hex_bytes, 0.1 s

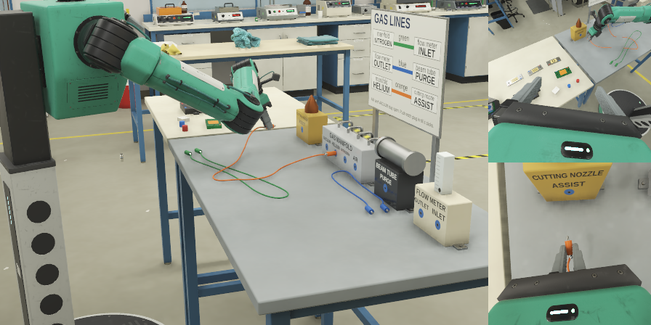R 67 533 2102, 36 92 15, 39 0 -92, 13. L -427 239 2406, 78 59 -20, -38 20 -90, 110. Base. Camera 602, -1 30 95, 100 3 0

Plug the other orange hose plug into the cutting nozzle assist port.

83D7FF8677C87FA86BFFF800800800800800800000800800800
